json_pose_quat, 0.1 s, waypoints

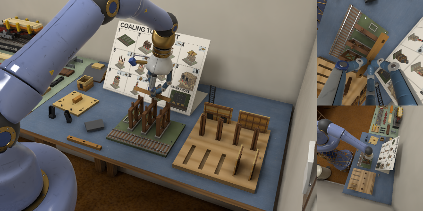R 654 -57 134, 2 14 -99, 100 4 3, 8, tips 0 -17 146, 7 7 145, -7 7 145. Base. Camera -232 -472 733, 76 34 -56, 42 -91 1
{"arm": {"position": [0.654, -0.057, 0.134], "rotation": [0.040, -0.689, -0.722, -0.056], "gripper": 0.008, "thumb": [0.000, -0.017, 0.146], "index": [0.007, 0.007, 0.145], "middle": [-0.007, 0.007, 0.145]}, "base": [0.000, 0.000, 0.000]}

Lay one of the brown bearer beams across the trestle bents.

{"arm": {"position": [0.652, -0.057, 0.132], "rotation": [-0.018, -0.691, -0.718, -0.087], "gripper": 0.001, "thumb": [0.000, -0.012, 0.144], "index": [0.006, 0.004, 0.143], "middle": [-0.005, 0.002, 0.143]}}
